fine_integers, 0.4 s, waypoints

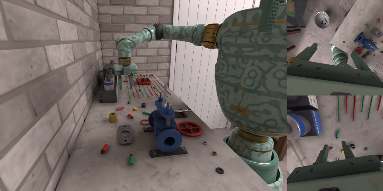R 486 -420 98, 0 0 -100, -98 20 0, 43. L 513 231 356, 0 0 -100, 0 -100 0, 110. Base. Camera 771 288 334, -45 -82 -35, -88 48 0
48580,-41986,9827,19814,-24363,-57,4313,51305,23095,35592,-31406,-8,13,11000,0,0,0

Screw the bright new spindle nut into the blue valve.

59606,-29686,9343,24130,-20192,84,4313,51296,23111,35591,-31417,-8,11,11000,2,-2,4
